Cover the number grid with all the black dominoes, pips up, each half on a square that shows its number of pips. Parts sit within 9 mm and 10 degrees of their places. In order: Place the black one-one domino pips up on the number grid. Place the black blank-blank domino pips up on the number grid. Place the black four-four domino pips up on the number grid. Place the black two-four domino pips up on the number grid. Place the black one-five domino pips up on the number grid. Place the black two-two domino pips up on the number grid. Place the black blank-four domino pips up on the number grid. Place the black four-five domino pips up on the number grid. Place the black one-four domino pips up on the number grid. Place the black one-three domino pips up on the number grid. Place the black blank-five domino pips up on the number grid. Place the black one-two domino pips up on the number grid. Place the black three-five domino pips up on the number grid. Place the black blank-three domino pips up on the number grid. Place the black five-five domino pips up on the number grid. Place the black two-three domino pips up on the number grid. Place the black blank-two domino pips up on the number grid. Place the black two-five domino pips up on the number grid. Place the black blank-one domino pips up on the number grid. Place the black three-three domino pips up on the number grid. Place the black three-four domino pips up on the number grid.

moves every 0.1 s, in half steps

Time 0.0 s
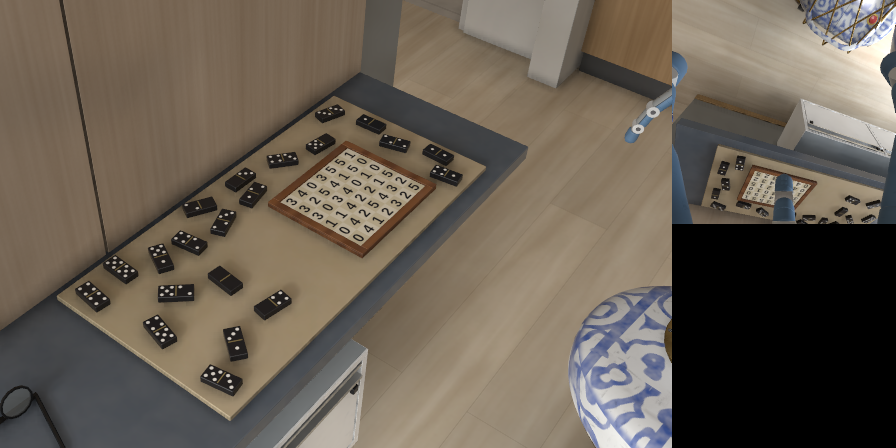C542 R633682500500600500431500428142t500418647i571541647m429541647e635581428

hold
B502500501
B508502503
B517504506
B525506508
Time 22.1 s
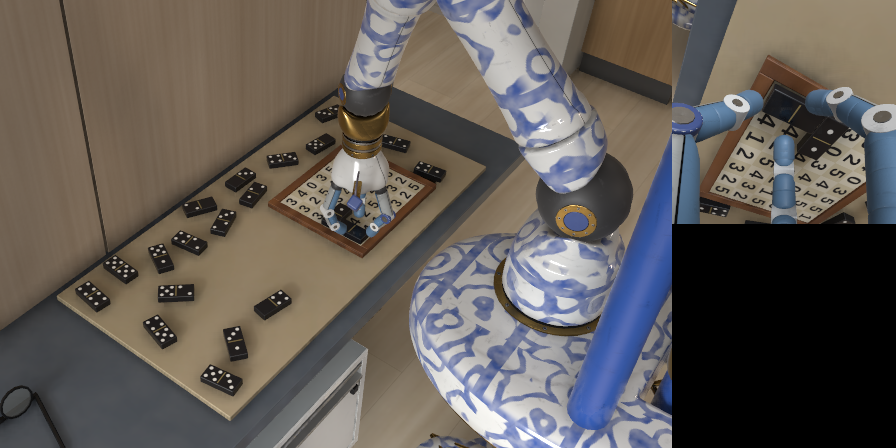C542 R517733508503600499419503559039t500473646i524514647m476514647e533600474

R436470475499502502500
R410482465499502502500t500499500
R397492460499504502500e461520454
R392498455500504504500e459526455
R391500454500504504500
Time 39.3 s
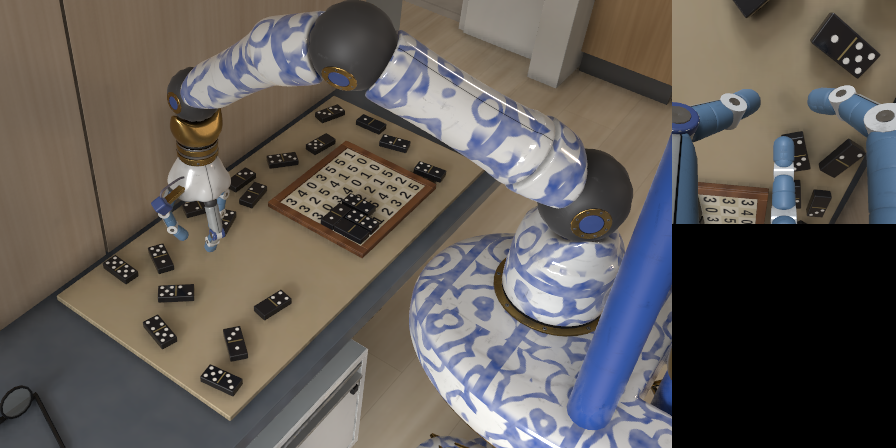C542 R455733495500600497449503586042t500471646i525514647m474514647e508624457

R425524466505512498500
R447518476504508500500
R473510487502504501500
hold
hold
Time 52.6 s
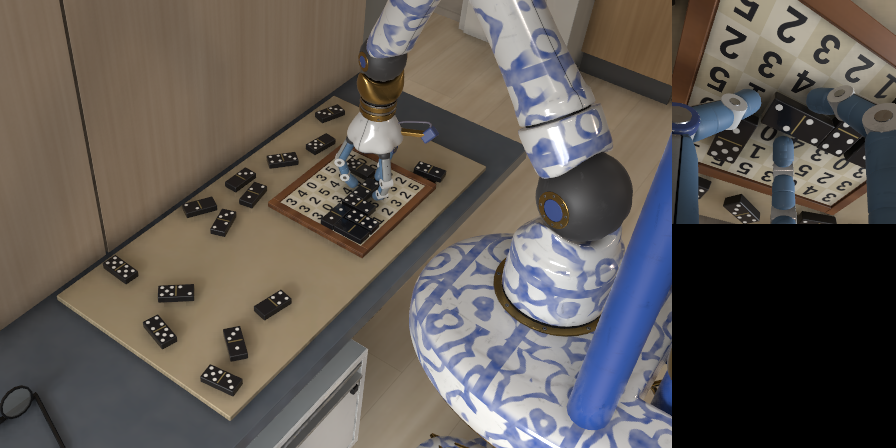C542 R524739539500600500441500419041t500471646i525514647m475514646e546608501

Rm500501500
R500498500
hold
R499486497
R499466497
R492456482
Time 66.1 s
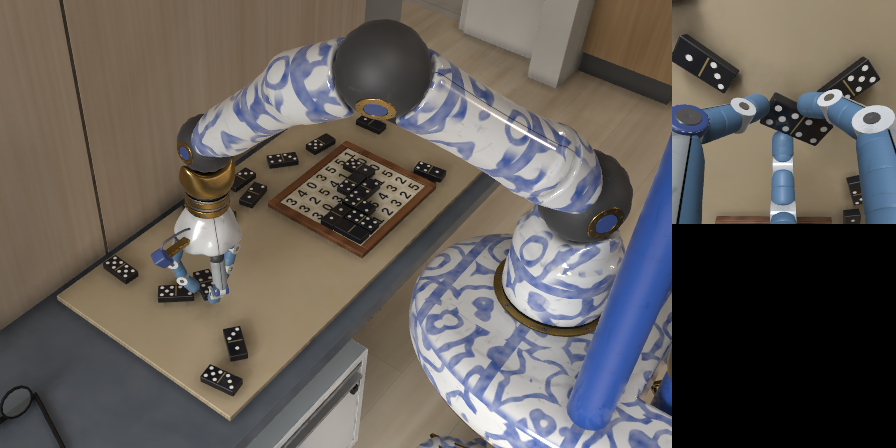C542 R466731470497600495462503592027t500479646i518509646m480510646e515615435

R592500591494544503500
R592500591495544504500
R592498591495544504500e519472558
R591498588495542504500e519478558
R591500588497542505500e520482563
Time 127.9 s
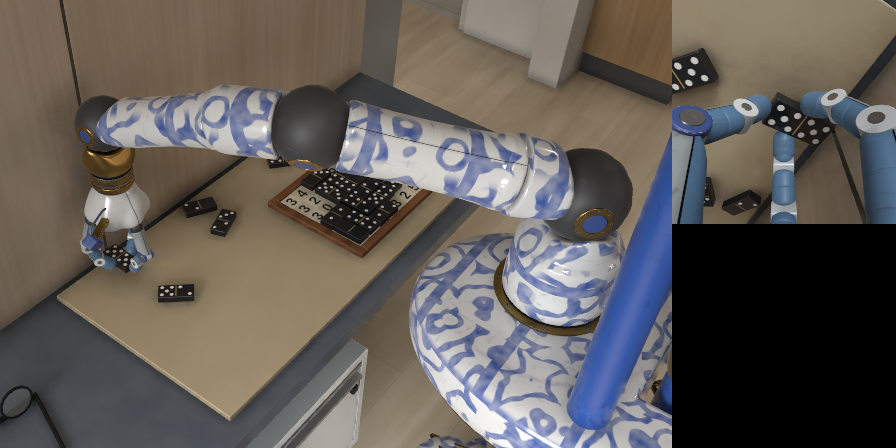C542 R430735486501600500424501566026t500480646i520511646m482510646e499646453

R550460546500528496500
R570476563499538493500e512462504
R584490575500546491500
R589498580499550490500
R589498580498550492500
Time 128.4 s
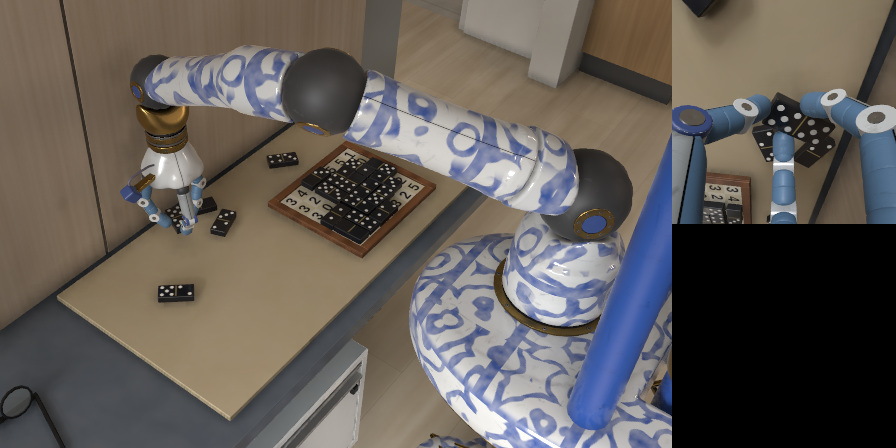C542 R451731504507600497456505590026t500480646i520511646m481510646e502636455

R588500582498548492500
R590500581498548492500e508492541
R589500580496548491500e507498545
R589498580495550493500e508500552
R590500581495550493500e511502559
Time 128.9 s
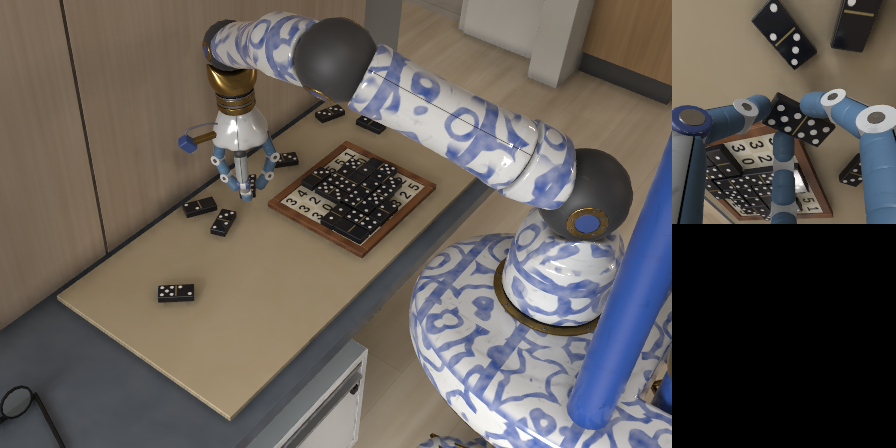C542 R475730525510599489501511599026t500480646i520511646m481510646e505633467

R589500580494548494500e514506562
R589500580494548494500
R589502580494548494500
R589506580494546494500
R584506575493544496500
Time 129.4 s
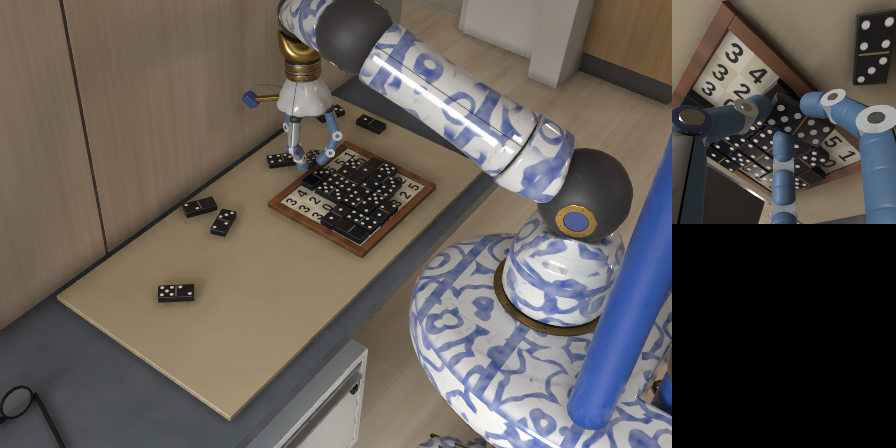C542 R499731546508597479544516588026t500480646i520511646m481510646e510635486

R568504560495536497500
R548502542498526499500e517514539
R524500520500514500500e507508517
R508500507e502504505
hold
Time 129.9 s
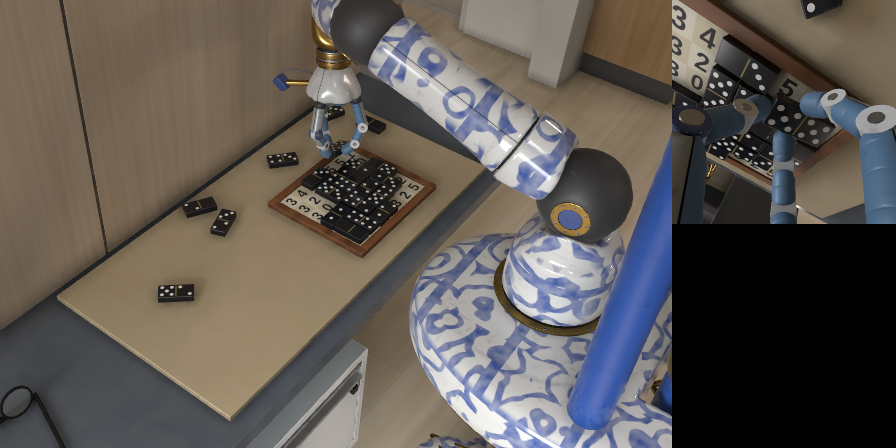C542 R508732554504597476559517579026t500480646i520511646m481510646e515638496

hold
Rt500503499i493497497m506498498
hold
hold
R498498499
hold
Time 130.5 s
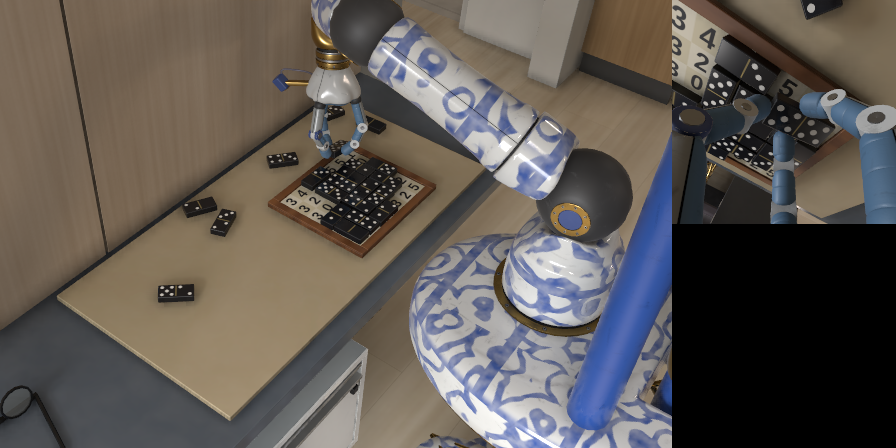C542 R507732554505597476558517579026t500480646i520511646m481511646e515638495

hold
hold
R499512497
R499522497502500501500
R501522498
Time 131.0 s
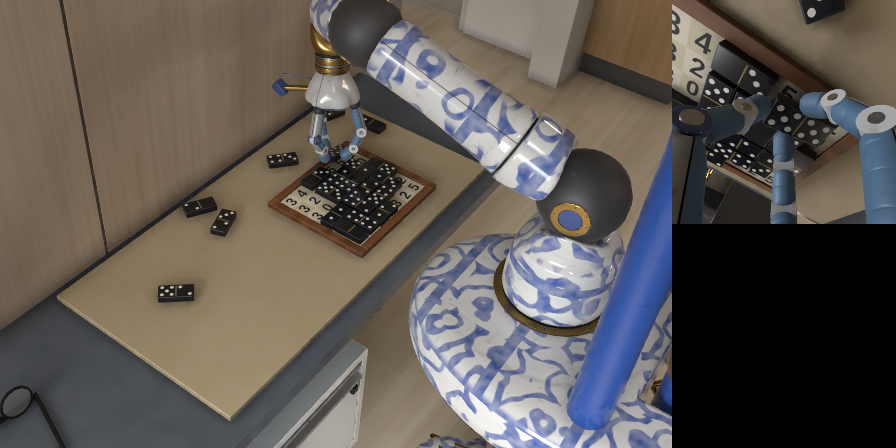C542 R507735554504597477558517580026t500480646i520511646m481511646e514639495

R502516496
R502510496
R499506497
hold
R501500498
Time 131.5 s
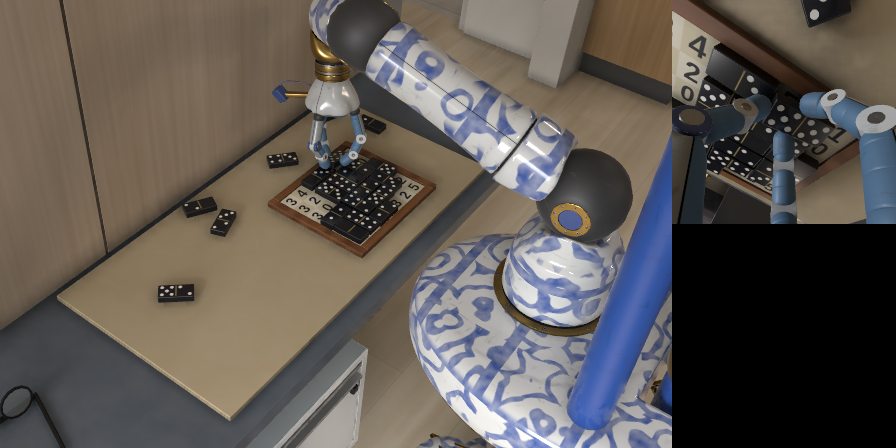C542 R507737553504597477558517580026t500480646i520511646m481511646e514640495

hold
hold
R500500500t500503499i495498498m504498499
R500502500t500501500i498499500m501499500
Rt500499500i501500500m499500500
Rt500498500i501501500m499501500
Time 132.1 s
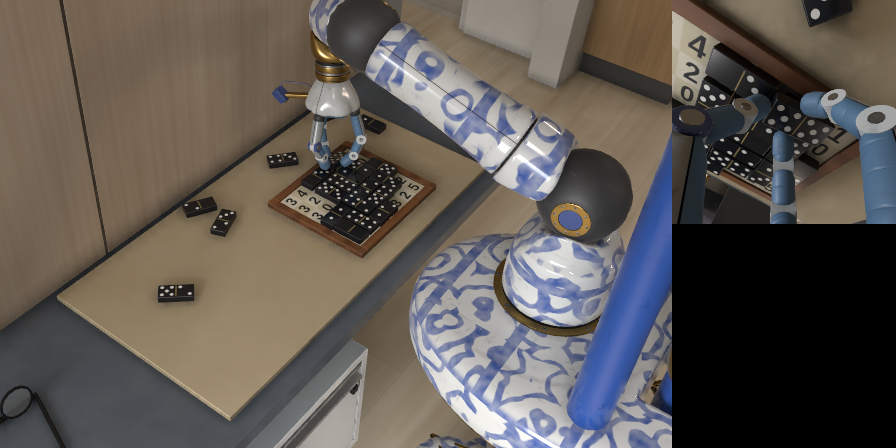C542 R507737553504597477558517580028t500480646i520511646m481511647e514640495

R500498500t500498500i502501500m498501500
R500494500t500497500i502501500m498502500
R498480499t500494500i504503500m496503500
R494470494t500494500i503502500
R477468476504494502500m497502500
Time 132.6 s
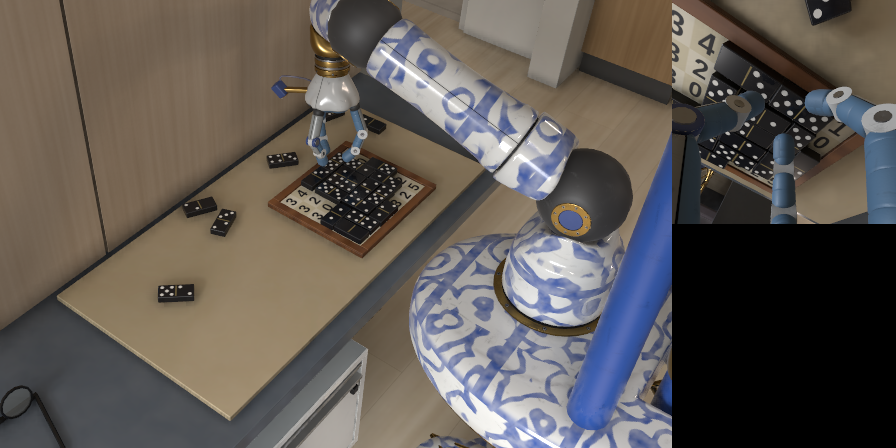C542 R507733552504597477558517579038t500474646i524514646m477513647e514638494

R453474456506488501500
R435486440509486500500t500499500e472480430
R424494431510484503500e470484420
R419498427512482504500
R419500427512482504500
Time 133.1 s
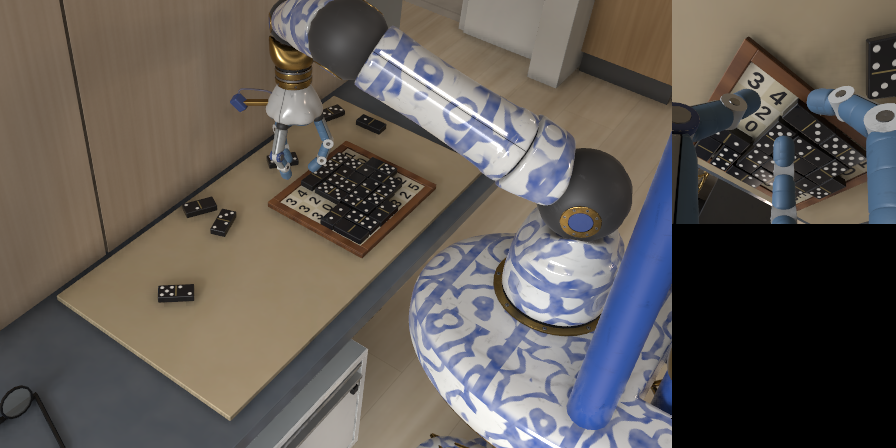C542 R490730537504599486547510588041t500471646i525514646m475514647e508632476

R420508425512482504500
R420516425512482504500
R420524425511484506500e483512434
R425528429509484505500e482522440
R441524445507486504500
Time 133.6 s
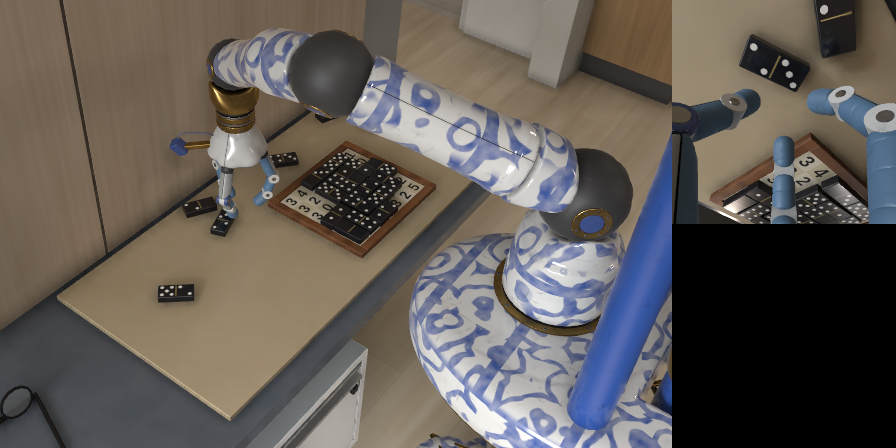C542 R468735517502600497532502595041t500471646i525514646m475514647e503633458

R457518461507490504500
R479508480
R492502493
hold
hold
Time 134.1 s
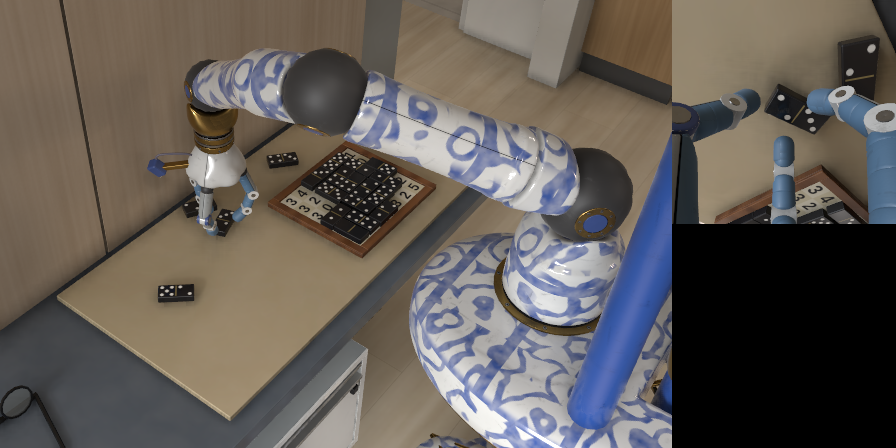C542 R462737512501600500527500596041t500471646i525514646m475514647e502635454

R500510500
R499520502
R499520502
R502514501
hold
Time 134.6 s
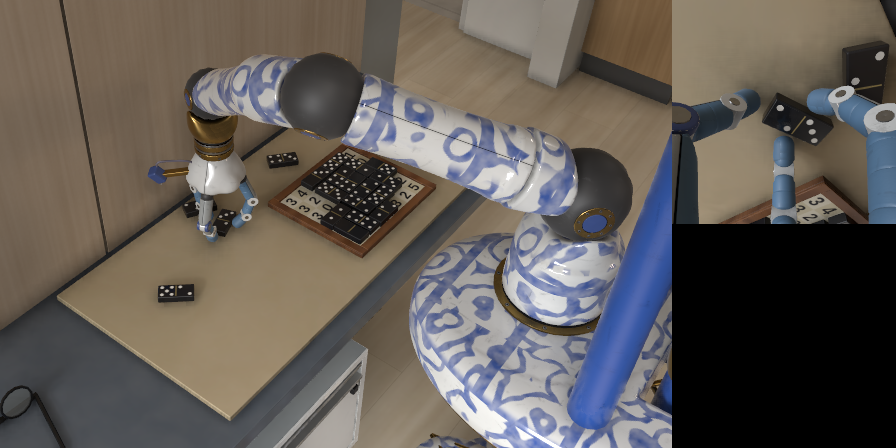C542 R462741512501600500527500596041t500471646i525514646m475514647e501637455

hold
hold
Rt500504500i496498500m504498500
hold
Rt500504500i496498500m504497500
Rt500504500i496498500m504497500
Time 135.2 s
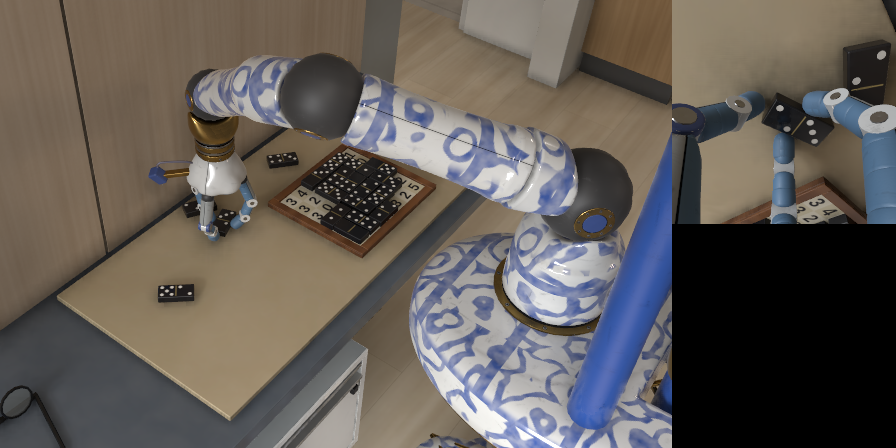C542 R462741512501600500527500596033t500475646i521512646m479512647e501637455

Rt500504500i496498500m504498500
Rt500501500i499499500m501500500
Rt500502499i496497498m505498498
Rt500502498i495497497m506497497
Rt500505498i493496497m508496497
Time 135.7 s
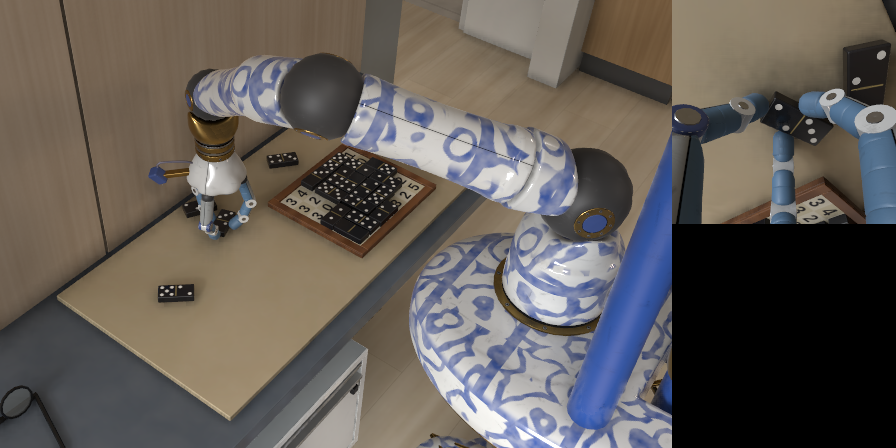C542 R462741512501600500527500596028t500478646i519510646m481510646e501637455

Rt500504499i493497498
hold
Rm506497498
R500486500
R502460501500498500500
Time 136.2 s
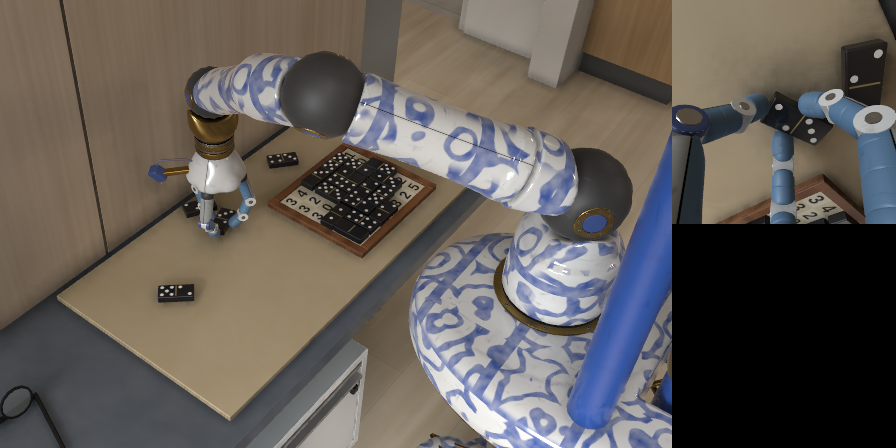C542 R462739512501600500527500596027t500479646i519510646m481510647e502636455

R518446505498482499500
R539452512496460498500
R560468519496438495500e523456517
R578484524495420493500e523460524
R586494526495412493500e524462527
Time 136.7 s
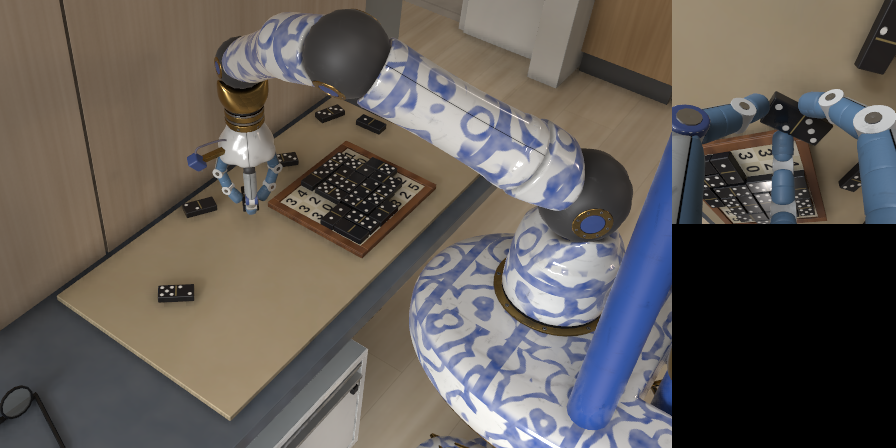C542 R477730517504600498476503597027t500479646i519510646m481510647e507625458

R588498527498408492500
R588500527499408490500
R587500524500408491500
R587500524500408491500
R589500525503408490500
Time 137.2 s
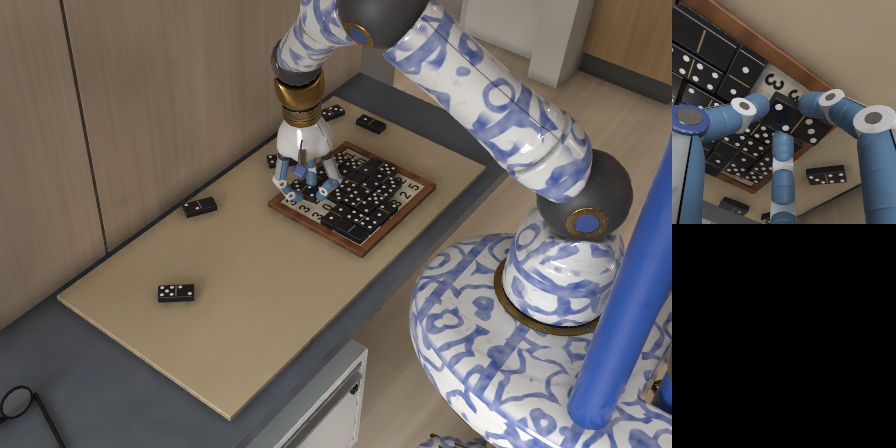C542 R501730524511599504411508545027t500479646i519510646m481510647e516613465

R589500525505408491500
R589500525505410491500m507498497e545460527
R589500525507410492500e551462532
R589502525507408492500
R589504525507408495500
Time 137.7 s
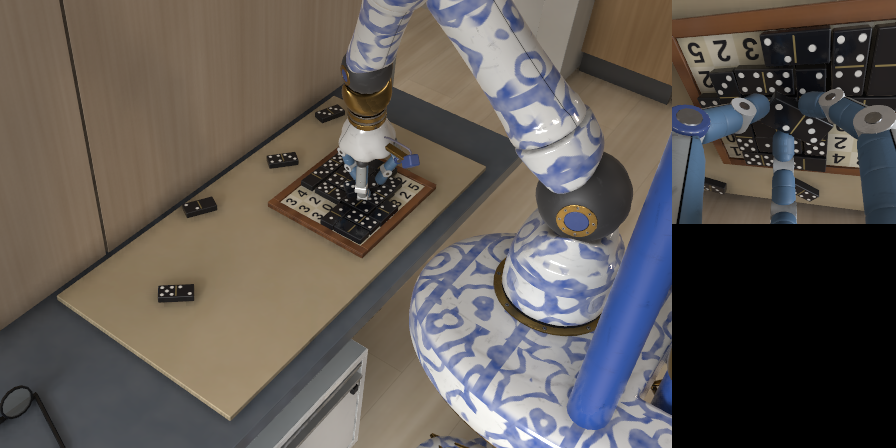C542 R524731531507598518408513462027t500479646i519510647m481510646e531602475

R590504524506410497500
R577502521508422498500
R559502516505442498500
R535502510503464499500
R516500504
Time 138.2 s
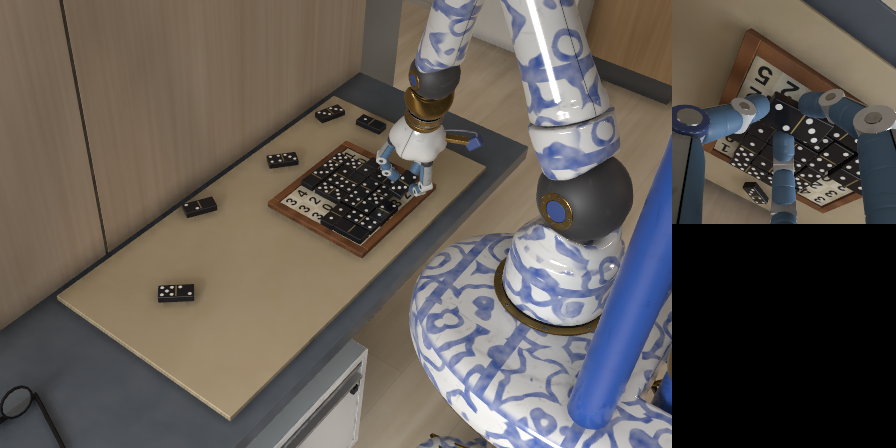C542 R540731535496597524441517421027t500479646i519510647m481510646e552596489

hold
hold
R500500500500500500500
R502508501498500504500
R504520502493498510500
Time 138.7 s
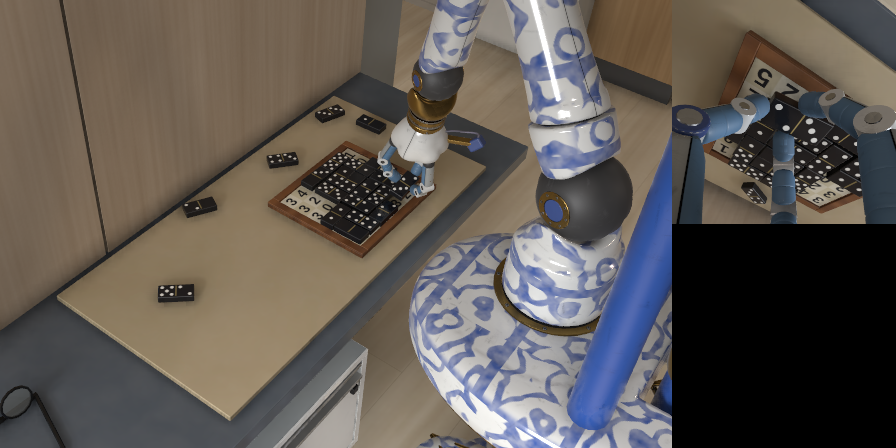C542 R540733535494597523442515420027t500479646i519510647m481510646e553596490

R503522504492498511500
R499518502i492498497
R496512500
R496510500
R497508501499500502500
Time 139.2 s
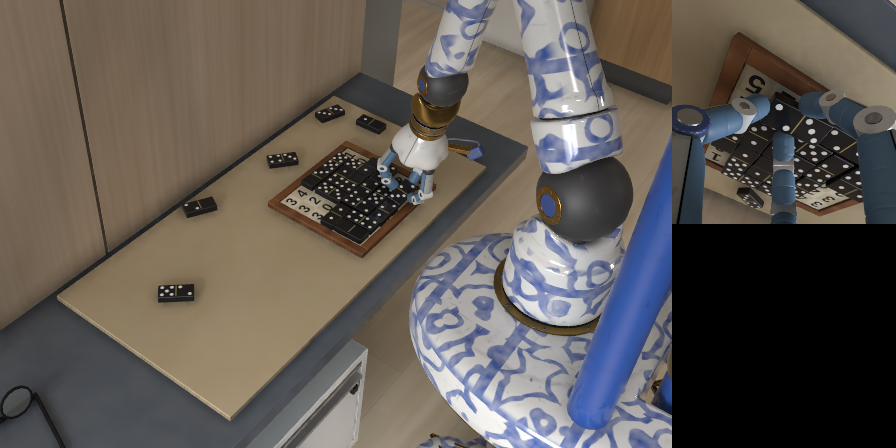C542 R539737535490598520442510419027t500479646i519511647m481510646e558599498

hold
hold
hold
Rt500501500i496499499m503499499
R500500500t500501500i499500500m501500500
Rt500499500i501501500m499500500
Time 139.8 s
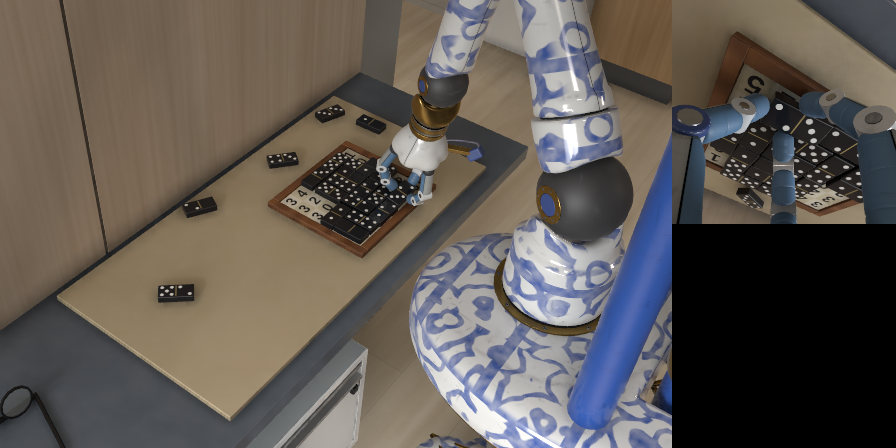C542 R539737535489598519442510419028t500479646i520511647m481511646e559599499

Rt500498500i502501500m499501500
Rt500497500m498501500
Rt500497500i502501500m497502500
R500488500t500495500i504503500m495504500
R500478500m496503500
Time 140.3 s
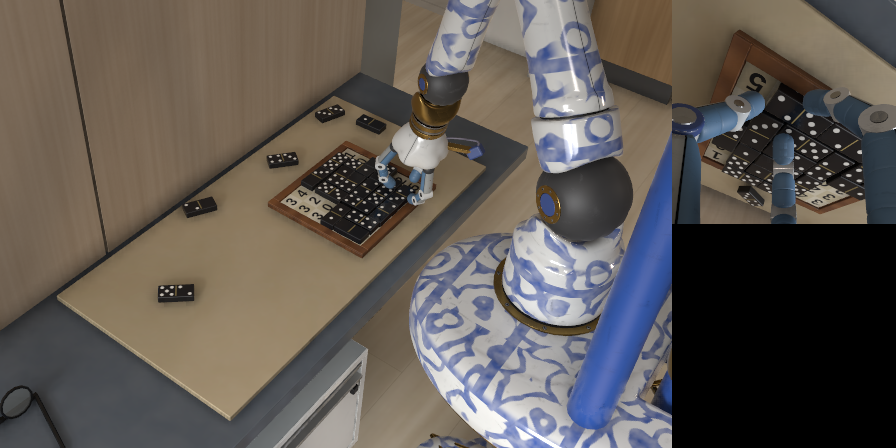C542 R539735536489597520442510419037t500474646i523513647m477513646e559599498

R501476498t500497500
R500480500t500498500
hold
R500496500
hold
hold
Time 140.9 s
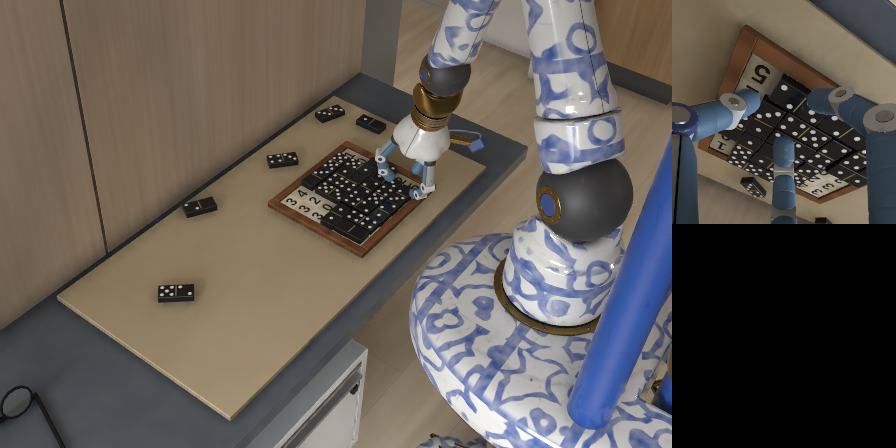C542 R539732535489598519442510419042t500471646i525514647m475514647e561596495

R497494501500502500500t500497500i503502499m497502500
R489490499500506500500t500491500i507504499m493504500
R461490492498528499500t500486500i512507500m488507500
R426492485494552499500t500487500i511507500m489507500
R392494480491572500500t500492500
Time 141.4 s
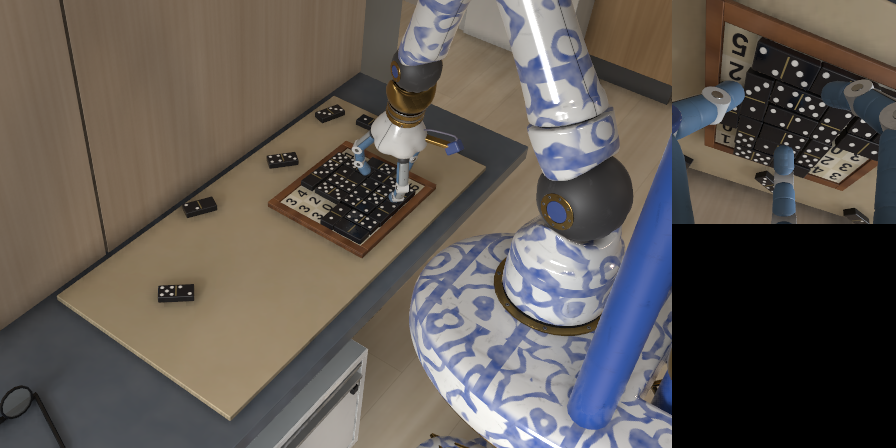C542 R528730533495598518422508438068t500457646i536521647m464521647e550596489

R378496477490584501500
R372498476490588501500e383548427
R368500474491588504500i501500500m499500500e397556435
R368500474492588507500e415560447
R372502476492590507500
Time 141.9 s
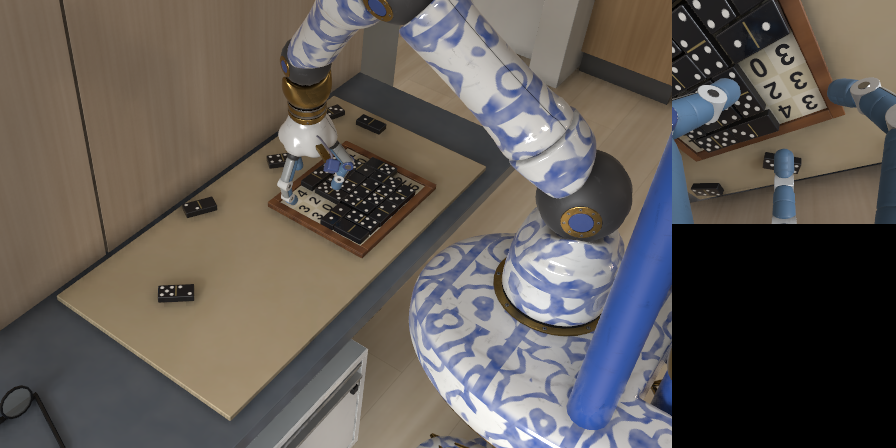C542 R494730527504599509401503516073t500455646i538522646m462522647e522609471

R372508476493590510500
R375518475494588511500
R377526474498588512500
R383530477498586512500
R408526482499568511500
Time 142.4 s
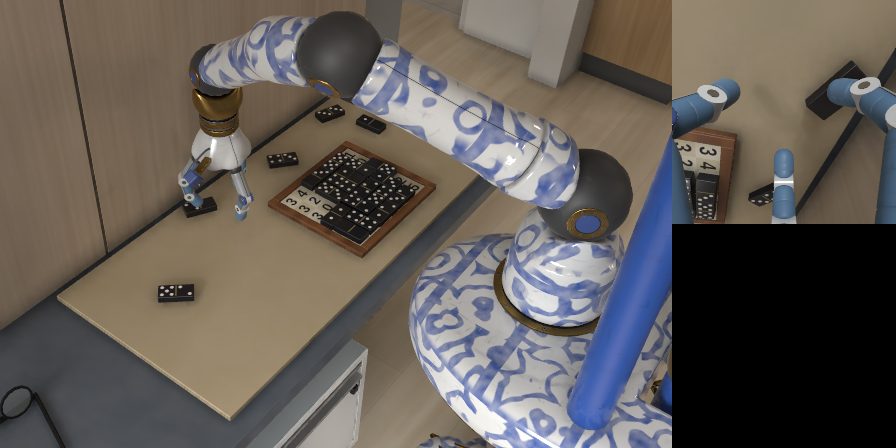C542 R461736520501600503443498582073t500455646i538522646m462522647e506629465

R436518488500548509500
R466510495502526505500
hold
hold
hold
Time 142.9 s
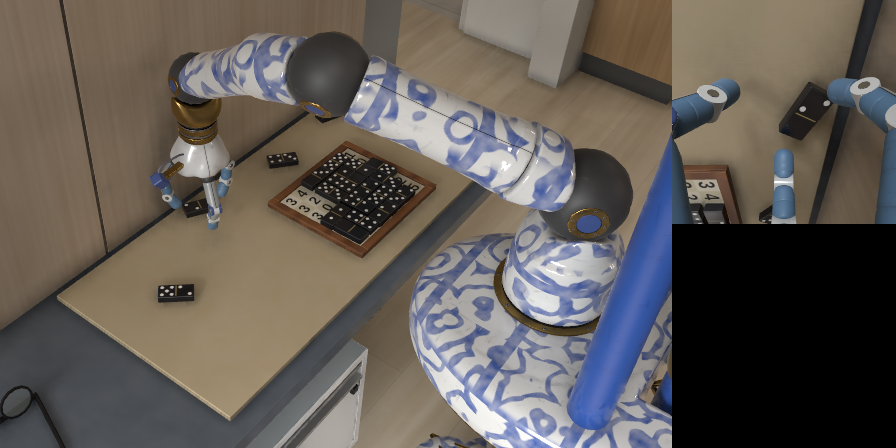C542 R455738519499600504457496590073t500455646i538522646m462522647e503636464

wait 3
R501498503
hold
R502500501
hold
hold
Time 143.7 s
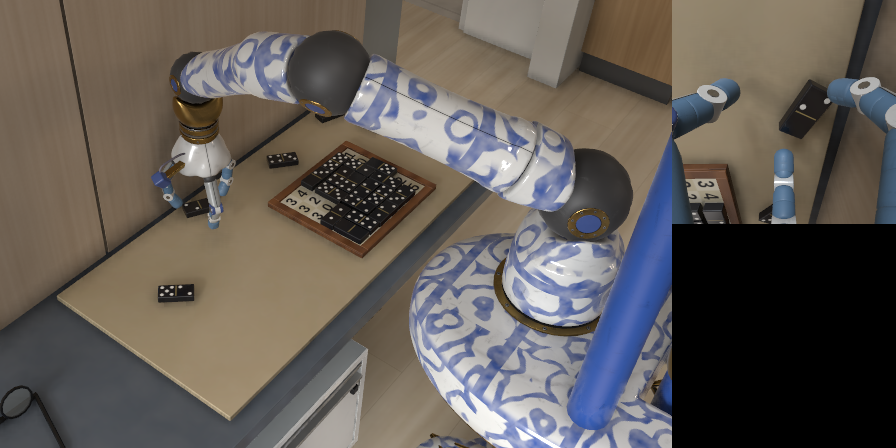C542 R455738520499600504457496590073t500455646i538522646m462522647e503635464

R497510501
R496520503
R499520502
R500512500
R500506500
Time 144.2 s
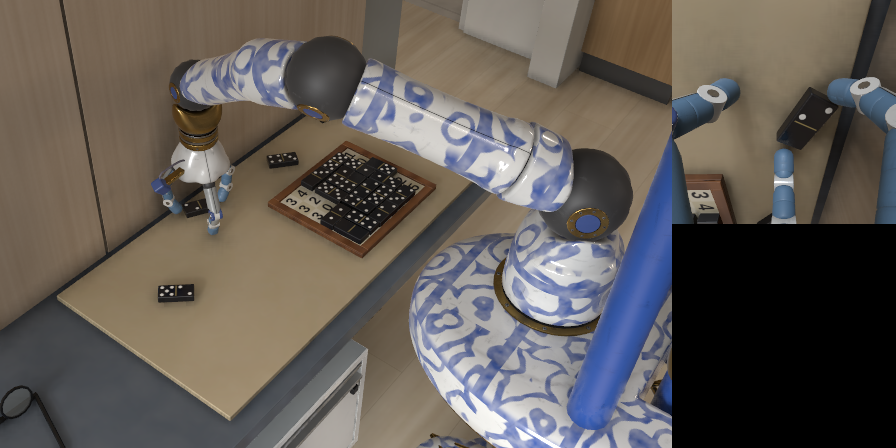C542 R455741520499600504457496590073t500455646i538522646m462522647e502638465

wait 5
R499498497
hold
hold
hold
Rt500505500i496498500m504498500
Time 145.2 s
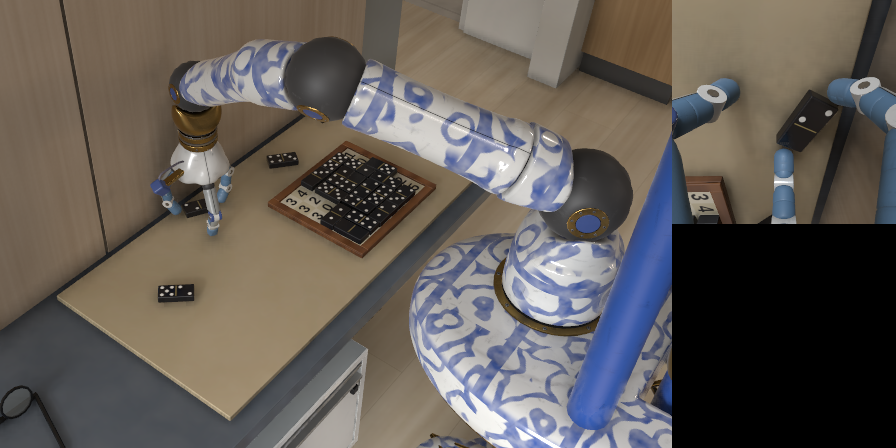C542 R455741520499600504457496590073t500455646i538522646m462522647e502638465

hold
Rt500505500i496498500m504498500
Rt500501500i499500500m501500500
Rt500503499i496497499m504497499
Rt500502500i498499500m502499500
Ri497498500m503498500
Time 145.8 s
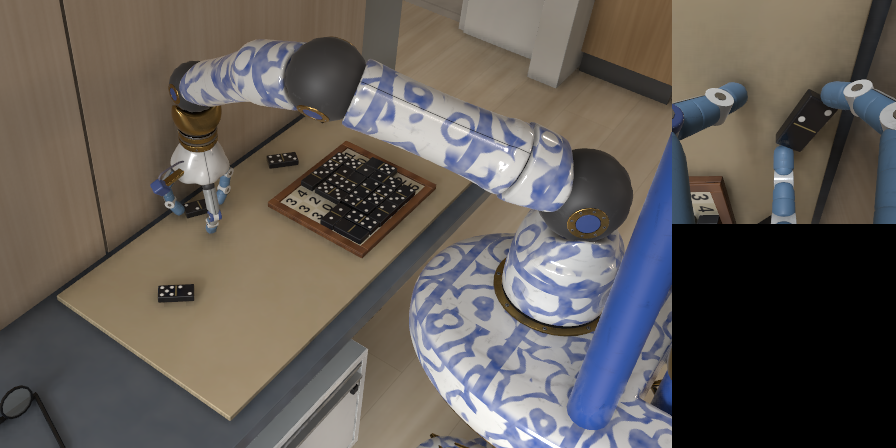C542 R455741520499600504457496590062t500462646i534519646m466519646e502638465

Rt500502500i497499500m503499500
Rt500503499i496498499m505498499
Ri496498499
Rt500499501i499500500m501500500
Rt500498501
Ri498501500m501501500
Rm502501500
R502488501i497501500e501496494
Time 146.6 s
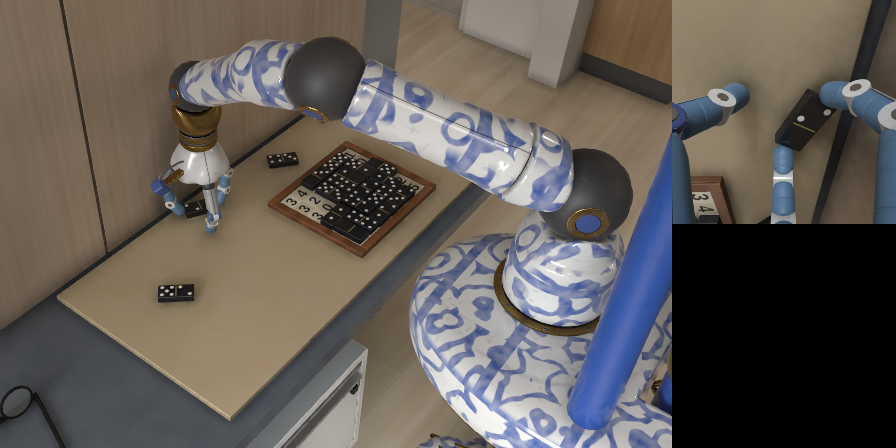C542 R455741520499600504457496590061t500463646i534519646m466519647e502638465

R504466500500502500500e503484490
R520454502501512498500m503500500
R543460505502530496500i497499500
R569472508503548495500
R586486510504562493500m504499499
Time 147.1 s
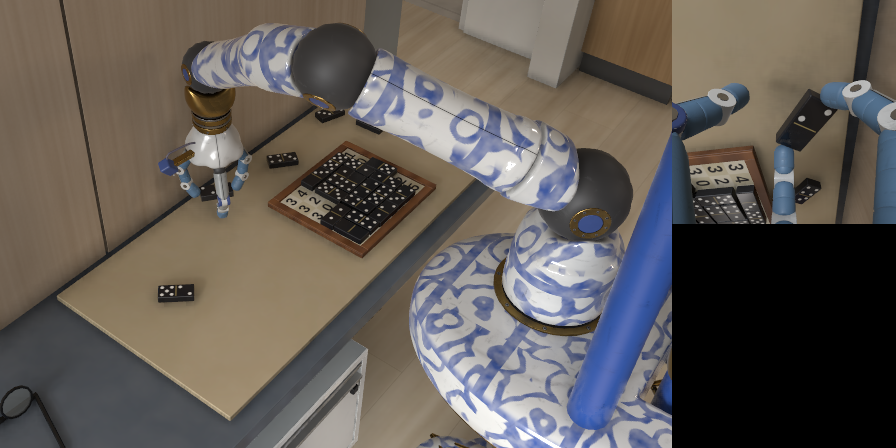C542 R463733521502600505477496597061t500463646i534520647m466520647e505630461

R596496511503568490500i496499500
R598500512501570489500e501494485
R597502514500570491500e500500491
R595504513500568491500i496499499
R585504512499558490500m504499500
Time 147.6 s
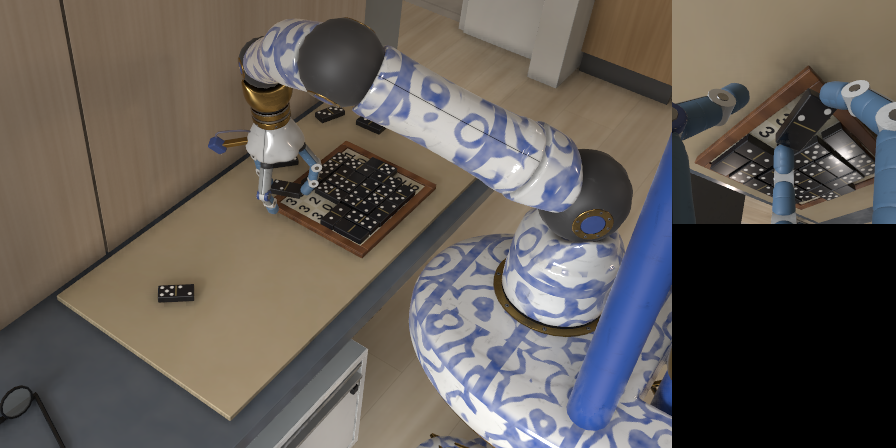C542 R490732524512599502539493592060t500463646i534519647m467519647e506627458

R564504508498544492500i495498498
R538502505498528495500
R515500501m505498499
hold
R500500500
